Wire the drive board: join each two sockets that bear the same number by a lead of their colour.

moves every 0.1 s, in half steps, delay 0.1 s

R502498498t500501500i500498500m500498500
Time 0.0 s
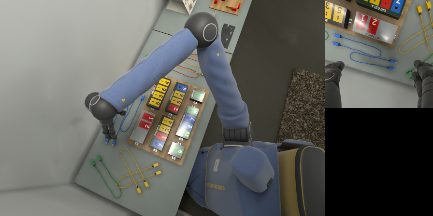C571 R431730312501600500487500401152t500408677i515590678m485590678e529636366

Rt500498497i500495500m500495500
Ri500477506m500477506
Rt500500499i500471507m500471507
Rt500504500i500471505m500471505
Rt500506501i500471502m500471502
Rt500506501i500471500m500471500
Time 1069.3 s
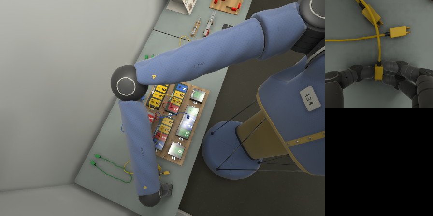C571 R483786231500600500599500486012t500482658i515516659m485517659e470634317

R515444511500470500500
R524438518500454500500
R527440523500446500500e493438507
R528452527502444500500e495442507
R527460533502444500500e494460522
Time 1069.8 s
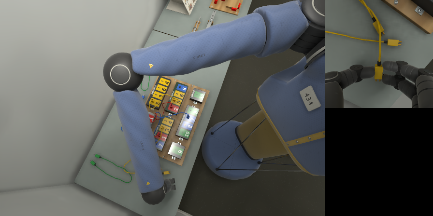C571 R487772235499600500599501516012t500482658i515516660m485516660e468621321

R526466540502444500500
R525470544502444500500
R525472544500444500500e492486542
R528476549502444500500
R527476554502448500500e490512563
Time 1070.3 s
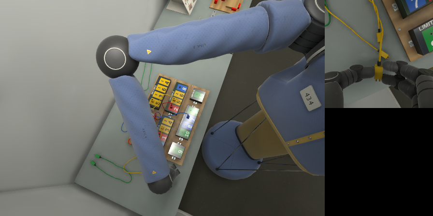C571 R493764246499600500578501562012t500482658i515516660m485516660e466612328

R524478548502456500500e493512557
R521486543500470500500e495504546
R513490522500484500500
hold
hold
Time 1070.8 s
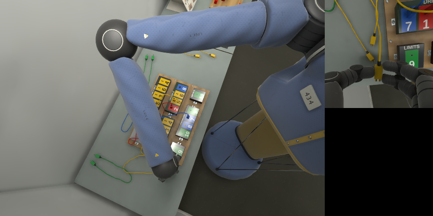C571 R498760257499600499553501585012t500482658i515516660m485516660e465611339

hold
hold
hold
hold
hold
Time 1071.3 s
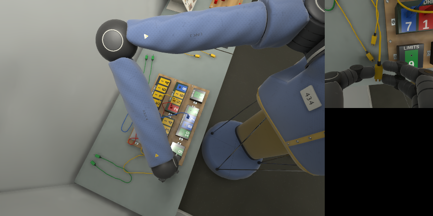C571 R498760257500600500553500585012t500482658i515516660m485516660e465611339

hold
hold
R494478501
R483458506
R473444506
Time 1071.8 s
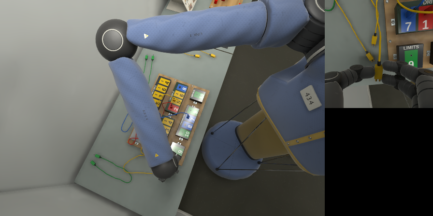C571 R498759257500600500553500585012t500482658i515516660m485516660e465610340

R469444506
R460440504
R456444503502502500500e503458524
R453448501e504462518
R451452502e504466520
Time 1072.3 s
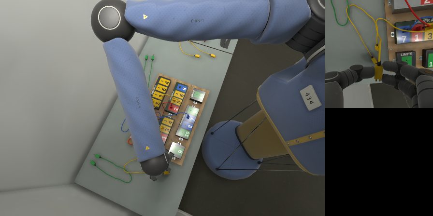C571 R488745259500600500554500584012t500482658i515516660m485516660e465600347

R449456500e504472518
R449464500e503478516
R453468499
R465478499
R481486498
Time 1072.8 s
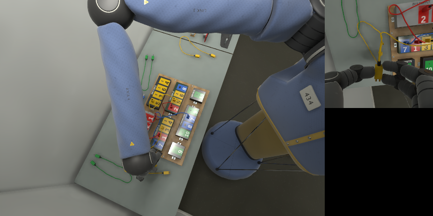C571 R474735259500600500554500584012t500482658i515516660m485516660e466592351

hold
hold
hold
hold
hold
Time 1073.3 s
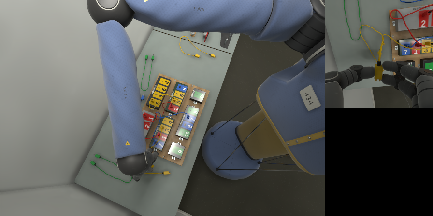C571 R472733259500600500554500584012t500482658i515516660m485516660e466591351

hold
hold
hold
hold
hold
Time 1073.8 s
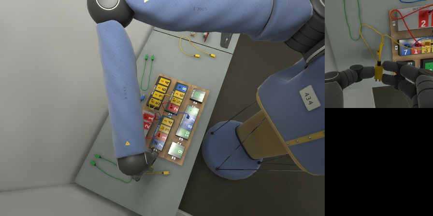C571 R472733259500600500554500584012t500482658i515516660m485516660e466591351

hold
R515514493500502500500
R530534488
R542550483500502500500
R547556480500504500500
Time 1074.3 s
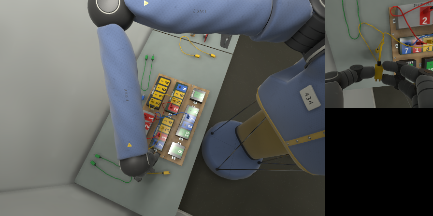C571 R474737258500600500555500584012t500482658i515516660m485516660e466594349

R551560481500504500500e496548468
R554560483500506500500e497550466
R554558485500506500500e498550470
R556558484498506500500e499554474
R556556486498506500500e500554471
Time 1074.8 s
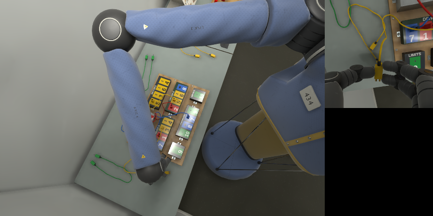C571 R487753254500600501558499581012t500482658i515516660m485516660e465606340

R557554490500506500500
R562554492500506500500
R561552490
R561552488498504500500
R560552484498506500500
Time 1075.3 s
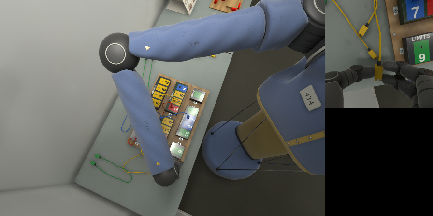C571 R501767251500600500562500578012t500482658i515516660m485516660e466619332

R553550481
R542544477500504500500e510540461
R532534479e509528465
R523522481e507524476
R512510489
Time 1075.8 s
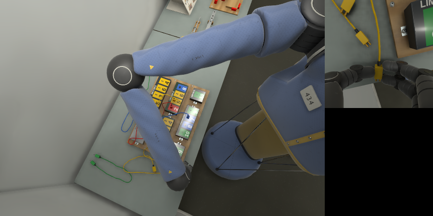C571 R513780247500600500565500576012t500482658i515516660m485516660e469630323

hold
R502498500
hold
hold
R500504490
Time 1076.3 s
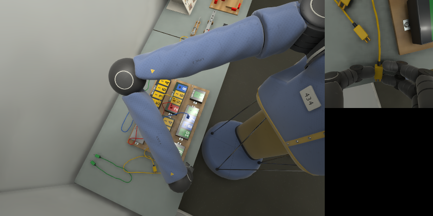C571 R515781246500600500565500576012t500482658i515516660m485516660e469632322

R497512484
R496518482
R497516486500500502500
R500514490
R501510494
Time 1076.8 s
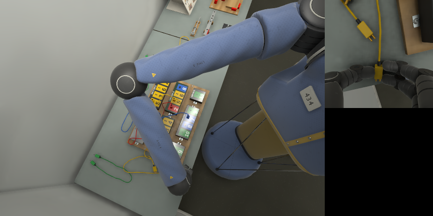C571 R514785242500600500565500576012t500482658i515516660m485516660e470635319

hold
R502500498
hold
hold
hold
Rt500502500i500498499m500498499
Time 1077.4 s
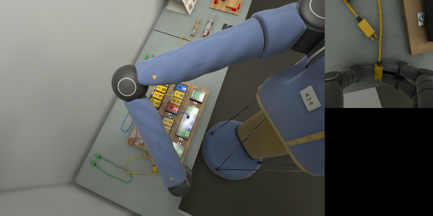C571 R513787242500600500565500576012t500482658i515516660m485516660e470636318

Rt500499500i500499500m500499500
Rt500498500i500502500m500502500
Rt500497499i500503500m500503500
Rt500497499i500505500m500505500
Rt500497500
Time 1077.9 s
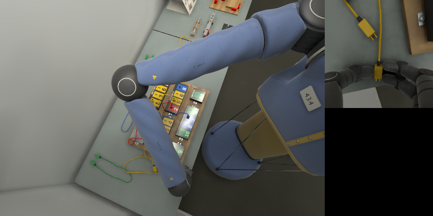C571 R513787242500600500565500576015t500479658i515517660m485517660e470636318

Ri500504500m500504500
Rm500503500
Ri500502500m500503500
Rm500501500
Ri500500501
Ri500499500m500499500
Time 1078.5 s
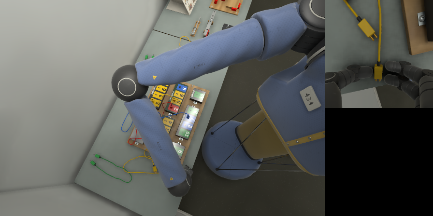C571 R513787242500600500565500576023t500476658i515521660m485522659e470636318

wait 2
R500484500
R496466501
R479450506500506500500i500501500
R460444514500516500500m500501500
R441446522500526500500e487460548
R428454525500536500500m500501501
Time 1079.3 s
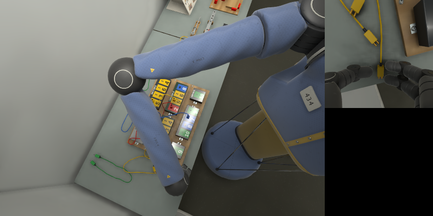C571 R509778243500600500569501573023t500476658i515522660m485522659e468630323

R420462527500542500500
R418468529502544498500
R420472529502542500500
R424474526500536500500
R437480521500528500500e497488535
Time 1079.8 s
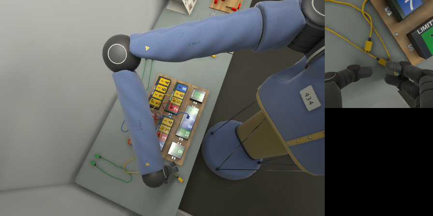C571 R488769250500600500590500544024t500476658i515522660m485523660e465624338

R452484516500518502500
R475490507500508502500
hold
hold
hold
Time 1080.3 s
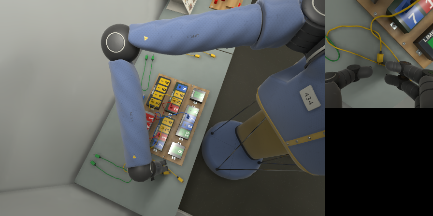C571 R477766253500600500595500530024t500476658i515522660m485523660e465621344

R505530503500502500500m500499500
R508562509
R508576511500502500500
R506566507500502502500
R505552505500502502500e505534493
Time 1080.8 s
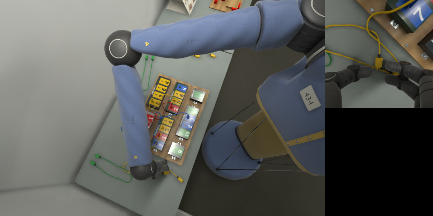C571 R477776255501600500596499529023t500476658i515522660m485522660e466629344

R507538503
R502524502
R504518499
R502508500
R502502500
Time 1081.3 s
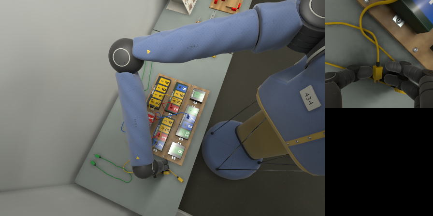C571 R478786256500600500596500528023t500476658i515522660m485522660e466635342

hold
hold
Rt500504501i500497501m500496501
Ri500496501
Rt500505500m500495500
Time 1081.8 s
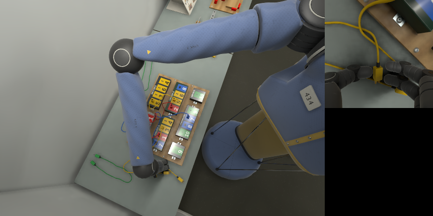C571 R478787256500600500596500528022t500477658i515522660m485521660e467635342

Rt500504500i500495500m500495500
Rt500504500i500495500m500495500
Rt500498500i500495500m500501500
Rt500500499i500499499m500499499
Rt500503498i500498499m500497499
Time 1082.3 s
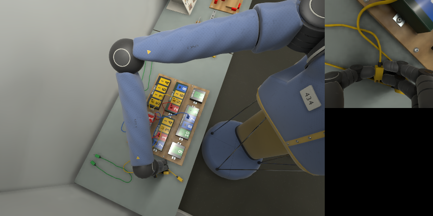C571 R478786256500600500596500528013t500481659i515517661m485516660e466635342

Rt500506497i500497498m500495498
hold
hold
Ri500496499
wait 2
R502490498
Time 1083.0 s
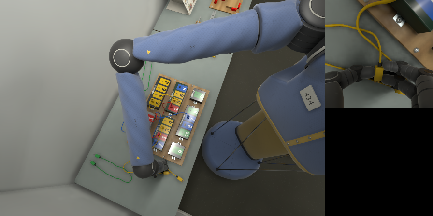C571 R478787256500600500596500528012t500481658i515516659m485515659e466635342

R504480499
R507464505500498500500t500504498i500497499
R512454510500490500500t500503499m500497499
R516448519500472500500
R522452528500456500500e494450522
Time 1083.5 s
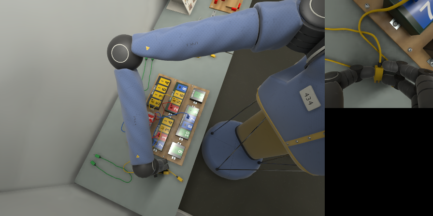C571 R479781257500600500595500531012t500481658i515516660m485515659e466631344

R527460533502444500500t500504498
R529470533502440500500
R533478530502440500500m500496499e499496537
R532484528500440500500t500505497e502510538
R534490528500440500500i500496499e501498524
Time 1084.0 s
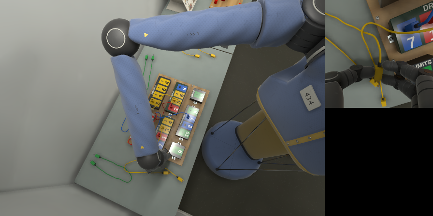C571 R485772265500600500570500571012t500481659i515516660m485515660e465622350

R536492525502440500500
R542494524502440500500
R541498522502442500500e500508520
R544502528500440500500e504524530
R547508529500442500500e503522526
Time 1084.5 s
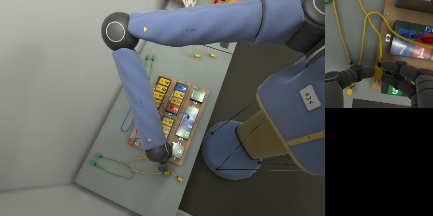C571 R494770272500600500523500597011t500481659i515515660m485515660e465620354

R542510524500454500500
R536514517502468500500
R524516509502484500500
R517512503500494500500t500504498i500498499m500497499
R508506500
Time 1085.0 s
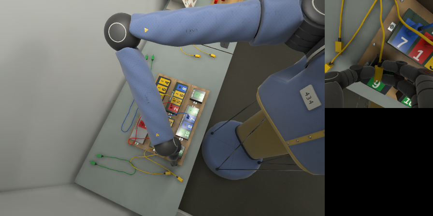C571 R503774278500600500487499599011t500481659i515516660m485515660e465624356

R504500501
hold
hold
R504500499e502512510
R504502499e502520520
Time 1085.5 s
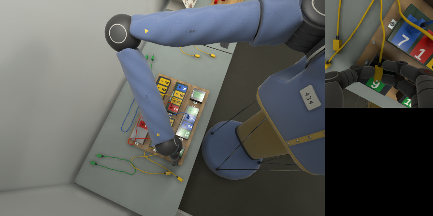C571 R503775278500600500487500599012t500481659i515516660m485515660e465625357

R504502499e504528522
R502502500e504528522
hold
R504500499
hold
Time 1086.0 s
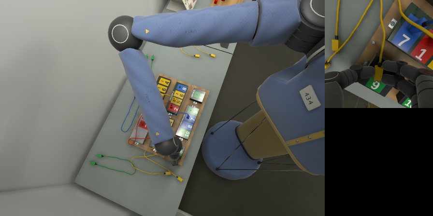C571 R504776278500600500487500599012t500481659i515516660m485515660e466630360

hold
Rt500503499m500498499
Rt500501500i500499500m500499500
Rt500499500i500501500m500501500
Rt500498500i500502500m500502500
Rt500496500i500504500m500504500
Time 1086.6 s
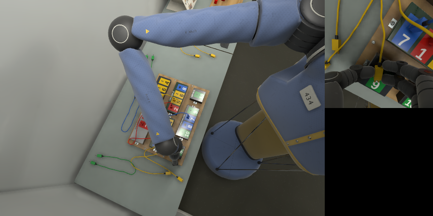C571 R504776278500600500487500599012t500481659i515516660m485515660e466630360

Rt500495500i500505500m500505500
Rt500495500i500506500m500507500
Rt500496500i500505500m500507500
Rt500497500i500504500
Ri500503500
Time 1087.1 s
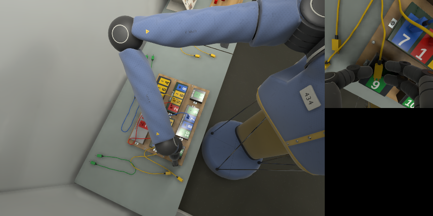C571 R504776278500600500487500599024t500475658i515522660m485522660e466630360

Rt500499500
Rt500501501m500501501
Rt500502500m500501500
Rt500504499i500498500m500499500
Rt500506498i500496499m500497499
R502496500m500496499
R502484498m500497499
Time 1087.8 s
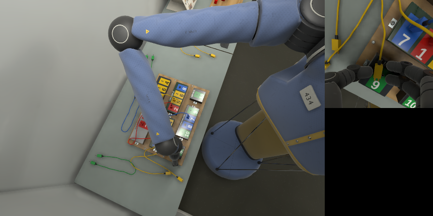C571 R504776278500600500487500599024t500477658i515523660m485524659e466630360

R501470496t500497502i500501501m500500501
R500452492500502500500t500496502
R497438486500506500500
R494436483500512500500
R498462490
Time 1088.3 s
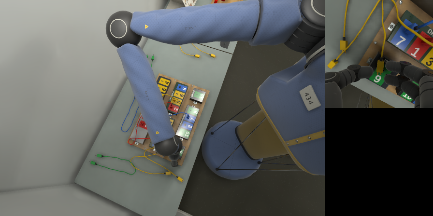C571 R503767277500600500489500599023t500477659i515522660m485522660e465625361

R499484494
hold
R502494500
R504478499
R504458499
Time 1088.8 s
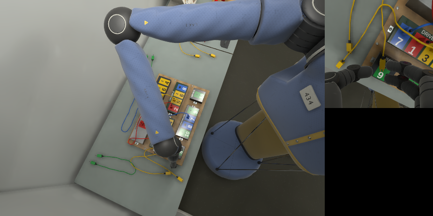C571 R502762276500600500493500600024t500476659i515523660m485522660e465622361

R504430499
R503408495500502498500
R506402478500512490500e502440510
R508410458502524479500e502454498
R510438437501534467500e500482492
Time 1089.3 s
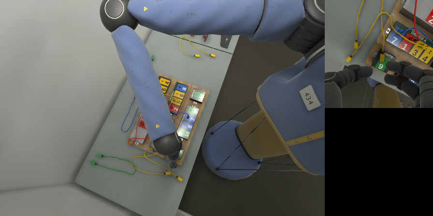C571 R503745274502600499496501600024t500476659i515523660m485522660e465610364

R510472427502538461500e498518488
R510494427502540459500
R510510431502540459500
R512522436499540457500
R512538440499540457500
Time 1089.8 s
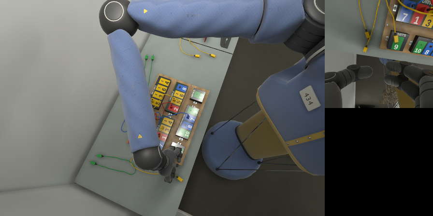C571 R506737257533594496528494596024t500476659i515523660m485522660e465614360

R510550449498536462500
R507558456497532466500
R506556468497522476500
R506544478497514486500
R506524489
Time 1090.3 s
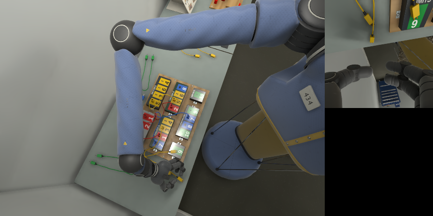C571 R509750245559579484550480584024t500476659i515523660m485522660e466636360

hold
hold
hold
R506528499
R508560500500502500500e506532489
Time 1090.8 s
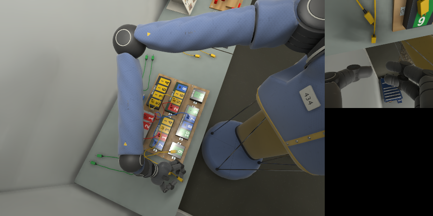C571 R509753243560578481552480583024t500476659i515523660m485522660e467639360

R512582500e509544484
R510584498500504502500e512550487
R512578500e512548487
R511562502500504502500e508536490
R508544500e506528491
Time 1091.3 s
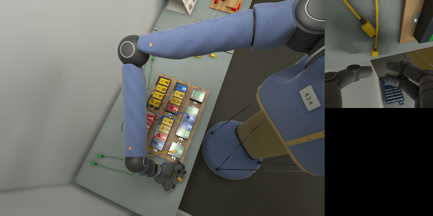C571 R511772243560578481553479582024t500476659i515523660m485522660e469650356

R506534501
R506518499
hold
hold
hold
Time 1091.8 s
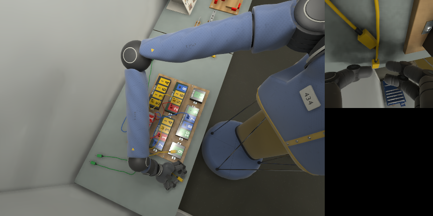C571 R512780244559578480555480581024t500476659i515523660m485522660e470654355

R503504495510500510500
R506510491516498519500
R508512488513498516500
R507512493
R502512500
